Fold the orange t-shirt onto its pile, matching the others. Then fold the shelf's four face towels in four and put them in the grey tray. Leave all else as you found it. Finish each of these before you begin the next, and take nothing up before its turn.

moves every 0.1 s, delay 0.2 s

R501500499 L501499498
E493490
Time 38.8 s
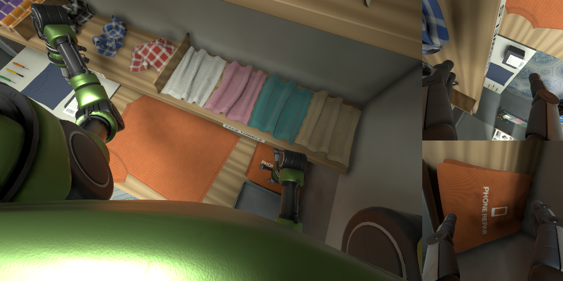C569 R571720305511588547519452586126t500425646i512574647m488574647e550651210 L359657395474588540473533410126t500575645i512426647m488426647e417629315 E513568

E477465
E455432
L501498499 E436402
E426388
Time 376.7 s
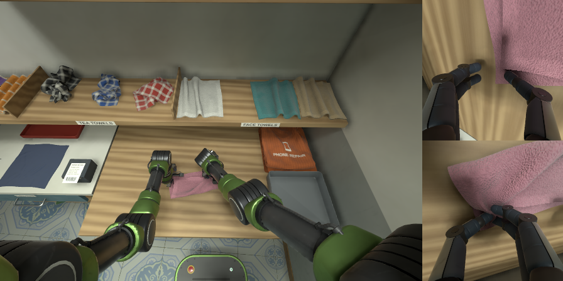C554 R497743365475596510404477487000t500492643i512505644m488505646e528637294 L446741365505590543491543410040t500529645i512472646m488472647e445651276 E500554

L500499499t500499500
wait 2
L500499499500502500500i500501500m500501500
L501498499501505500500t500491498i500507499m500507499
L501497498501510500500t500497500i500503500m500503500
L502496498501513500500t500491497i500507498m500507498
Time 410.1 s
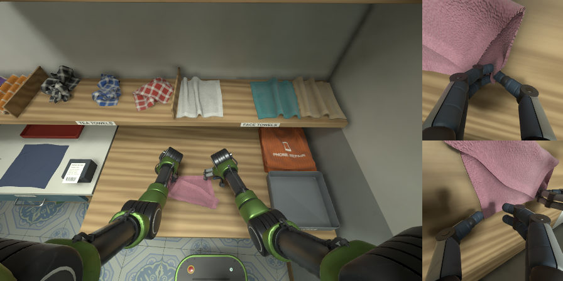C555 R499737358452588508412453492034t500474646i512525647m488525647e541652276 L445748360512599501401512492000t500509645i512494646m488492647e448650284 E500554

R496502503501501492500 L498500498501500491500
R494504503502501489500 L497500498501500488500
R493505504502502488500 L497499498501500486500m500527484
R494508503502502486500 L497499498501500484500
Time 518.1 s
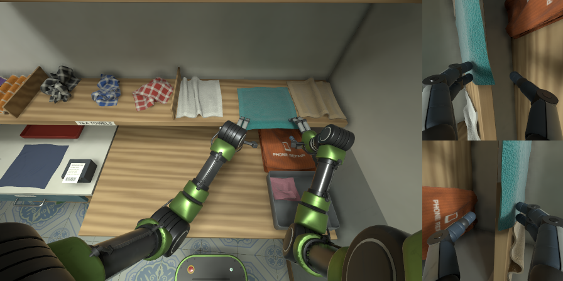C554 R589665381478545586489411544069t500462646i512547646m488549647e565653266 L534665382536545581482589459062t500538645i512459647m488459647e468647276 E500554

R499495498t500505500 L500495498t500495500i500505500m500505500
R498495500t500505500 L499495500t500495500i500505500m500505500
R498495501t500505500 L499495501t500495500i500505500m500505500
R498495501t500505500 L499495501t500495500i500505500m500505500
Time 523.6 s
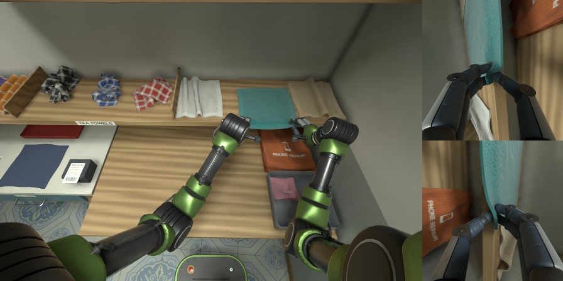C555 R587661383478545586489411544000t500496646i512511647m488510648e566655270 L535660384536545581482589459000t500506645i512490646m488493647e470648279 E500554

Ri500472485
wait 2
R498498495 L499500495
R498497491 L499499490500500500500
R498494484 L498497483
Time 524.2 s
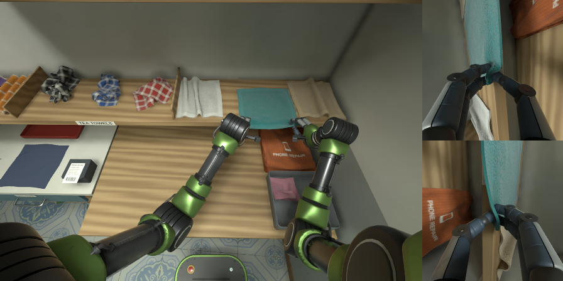C555 R587661383478545586489411544000t500498645i512510647m488510647e566655270 L535660384536545581482589459000t500506645i512490646m488493647e470648279 E500554

R497493478501499500500 L498496477501499500500
R496491472 L497494470
R495492467502499501500 L497494466501499499500
R493494464 L495496463501499499500
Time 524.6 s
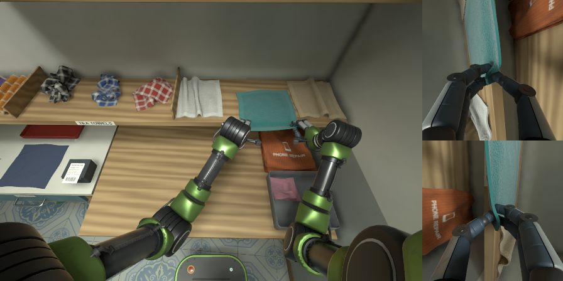C554 R587656377477545587489411543000t500498645i512510647m488509647e565653265 L535657377536545582482589459000t500505645i512490646m488495647e469648275 E500554

R491498464 L494498463
R489502464 L491502464
R486506465499500499500 L488507465499500500500
R483510466 L485511466499500501500
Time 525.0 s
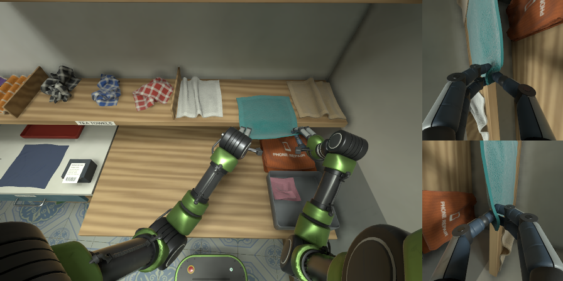C555 R585658366477543587489410542000t500498645i512510647m488509647e561658257 L533658366535544583483590460000t500505645i512490646m488495647e464654268 E500554

R481513467498500499500 L482513467498500501500i500528485
R479514470498499500500 L480513469498500501500
R477513473497499500500 L478513472498500501500
R475513476497500499500 L476513476497500501500
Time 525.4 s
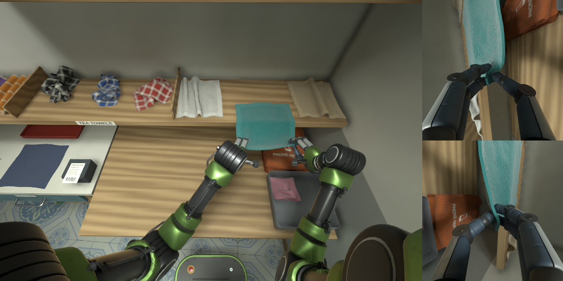C555 R579662356477545586488411544000t500498645i512510647m488509647e555659246 L528662356535546582482589458000t500505645i512490646m488495647e458657259 E500554

R472513478496500499500 L473513479496500501500
R469513480496500499500 L470513481496500502500
R467512482496500499500m500472484 L468513482496500502500
R466512483496500499500 L466513483496500502500
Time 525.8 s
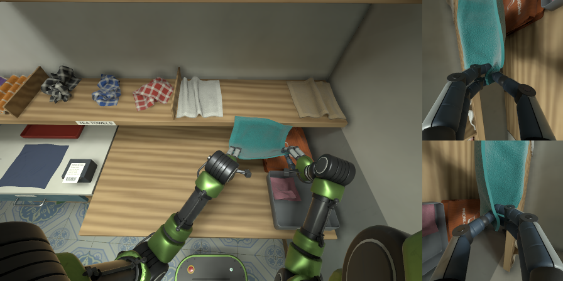C555 R571666349477549584488413547000t500498645i512510647m488509647e551659238 L520667349535549580481587455000t500505645i512490646m488495647e452658253 E500554

R466512483496500499500 L466512483496500502500
R466512483496499499500 L466512483496500502500
R467512483496499499500 L467512483
R466511483 L467511483497499501500
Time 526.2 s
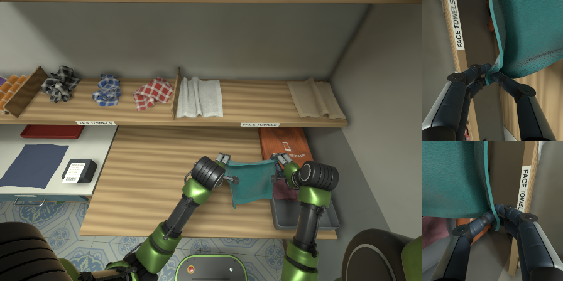C555 R562670345478552582487415551000t500498645i512510647m488509647e551658231 L511670345534553578479585452000t500505645i512490646m488495647e447659248 E500554

R466510483498500499500 L467511483
R466510482498500500500 L466509483498499501500
R466510482498500500500 L466510482498500501500
R466510482t500532476 L466509483
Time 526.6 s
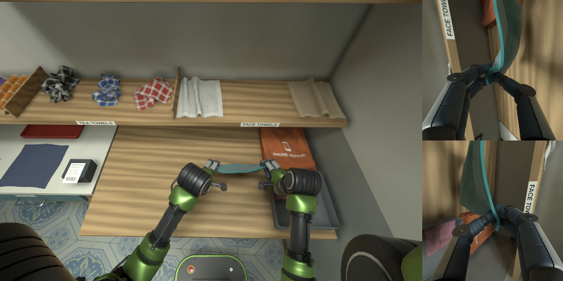C555 R550674339478556580486417554000t500498645i512510647m488509647e552657222 L499675339533556576478583449000t500505645i512490646m488495647e440659238 E500554

R466510484498500500500 L466510484498500501500
R467510486 L466511485
R467512487498499500500 L467512487498500501500
R467514489498499499500 L467514489
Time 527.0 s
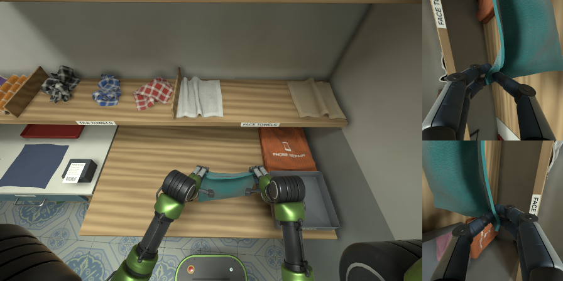C554 R539678334479557579486418555000t500498645i512510647m488509647e557655217 L488678334532557575477582447000t500505645i512490646m488495647e436658229 E500554

R468516491 L469516491498500501500
R472517493498500499500 L472517493
R476516495 L476516494
R481513496 L481513496499499501500
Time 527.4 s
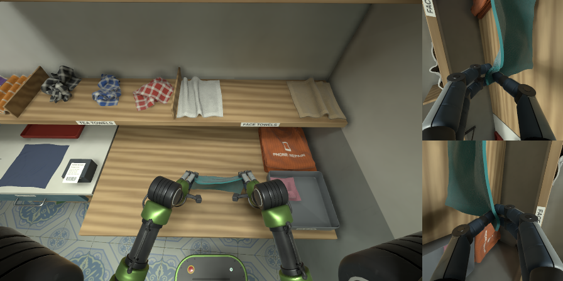C554 R529683331479559578484419557000t500498645i512510647m488509647e562655217 L478683331532559574477581446000t500505645i512490646m488495647e435656221 E500554

R486510497 L486510497
R491506498 L491506498
hold
hold
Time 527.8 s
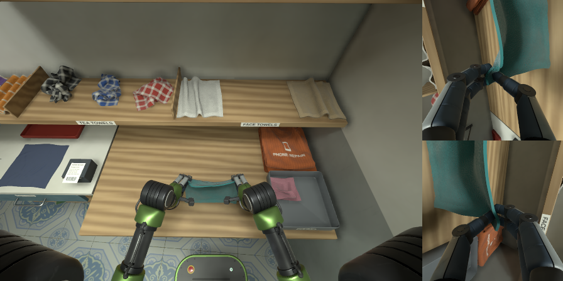C554 R524687330479560577484420558000t500498645i512510647m488509647e565655219 L473687330531560574477580445000t500505645i512491646m488495647e436655217 E500554

hold
hold
hold
R501500499499500500500
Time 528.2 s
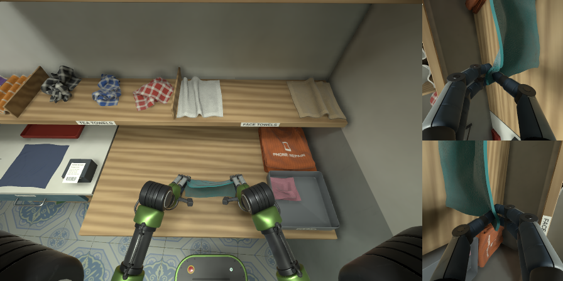C554 R523687330479560577484420558000t500498645i512510647m488509647e565655219 L473687330531560574477580445000t500505645i512491646m488495647e436655217 E500554

R502500500 L501500500
hold
hold
L501500500
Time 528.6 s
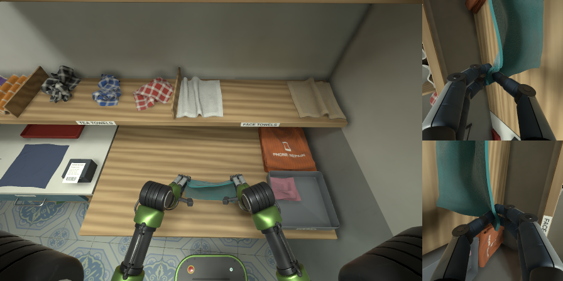C554 R524687330479560577484420558000t500498645i512510647m488509647e564655219 L473687330531560574477580445000t500505645i512491646m488495647e436655217 E500554

hold
hold
hold
hold
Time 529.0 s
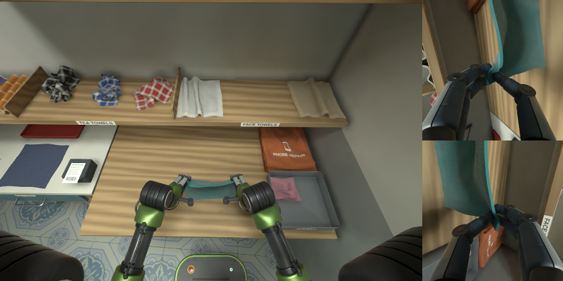C554 R524687330479560577484420558000t500498645i512510647m488509647e564655219 L473687330531560574477580445000t500505645i512491646m488495647e436655217 E500554

hold
hold
hold
hold
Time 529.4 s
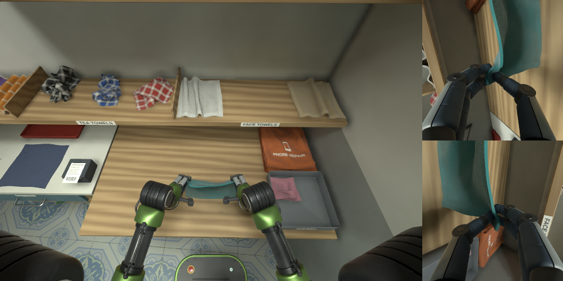C554 R524687330479560577484420558000t500498645i512510647m488509647e564655219 L473687330531560574477580445000t500505645i512491646m488495647e436655218 E500554

hold
hold
hold
hold
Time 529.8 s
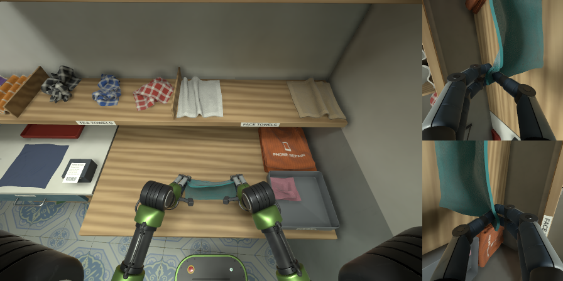C554 R524687330479560577484420558000t500498645i512510647m488509647e564655219 L473687330531560574477580445000t500505645i512491646m488495647e436655218 E500554

hold
hold
hold
hold
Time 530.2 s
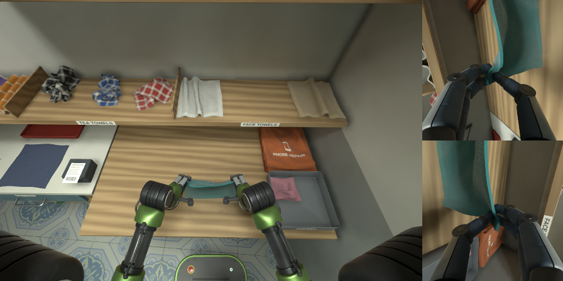C554 R524687330479560577484420558000t500498645i512510647m488509647e564655219 L473687330531560574477580445000t500505645i512491646m488495647e436655218 E500554

hold
R500503499 L500503499
R500507500501500500500 L500506500
R500512501 L500511501
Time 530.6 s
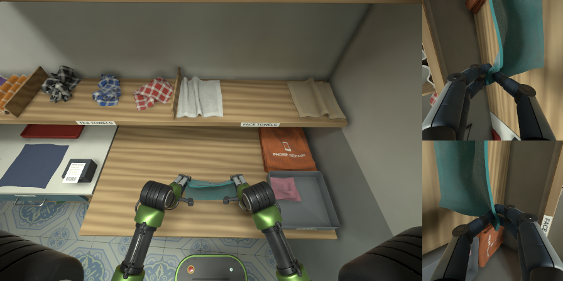C554 R524687330479560577484420558000t500498645i512510647m488509647e564655219 L473687330531560574477580445000t500505645i512491646m488495647e436655217 E500554

R500516503 L500515503500501500500
R500520505 L500519506
R500522509501500500500 L500522510
R500523512 L500523513
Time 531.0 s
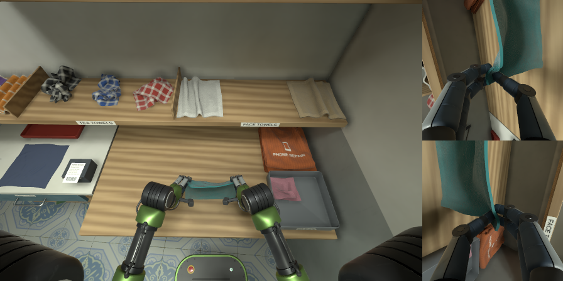C554 R524692331479560577484420558000t500498645i512510647m488509647e564655219 L473692331532560574476580445000t500505645i512491646m488495647e437655218 E500554

R500523516501500501500 L500522516
R501522519 L500522519501500499500
R501521522501500501500 L500521522
R501519524501500500500 L500520523
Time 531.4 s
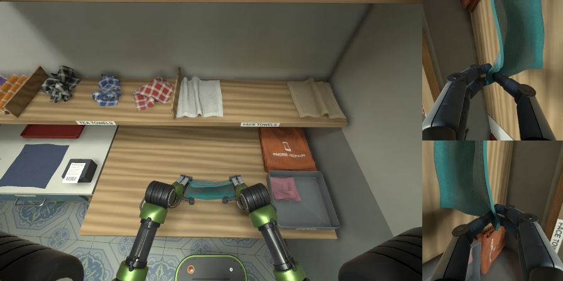C554 R524699336479559578485419557000t500498645i512510647m488509647e563656222 L473699336532560574476580445000t500505645i512491646m488495647e438657222 E500554

R500519524 L500519524
R500518524501500500500 L500519523501500500500
R500519523 L500519523
R500519522 L500519522
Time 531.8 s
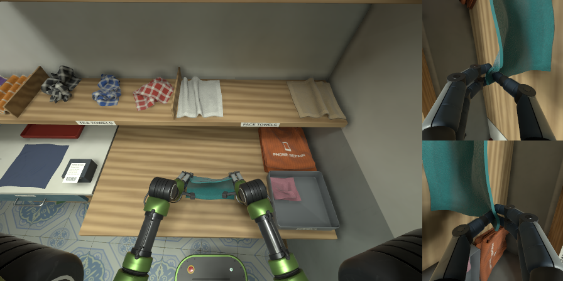C554 R524705344479558578485419556000t500498645i512510647m488509647e560658228 L473706344532559574477581446000t500505645i512491646m488495647e441658228 E500554

R500518522 L500518522
R501518522 L500518522
R500517523 L500518523
R500517523 L500517523
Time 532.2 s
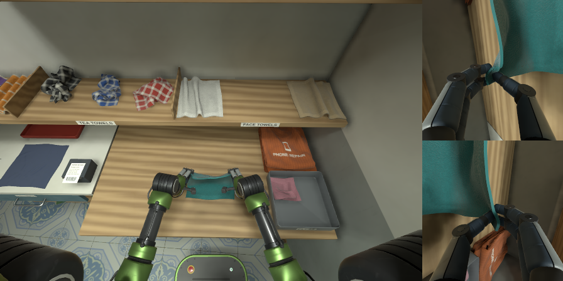C555 R524712351478558579485418556000t500498645i512510647m488509647e557659234 L473712351532558575477581447000t500505645i512491646m488495647e442659235 E500554

R500517523 L500517523
R501517524 L500517523
R501517523 L500516523
R500515521 L500515521
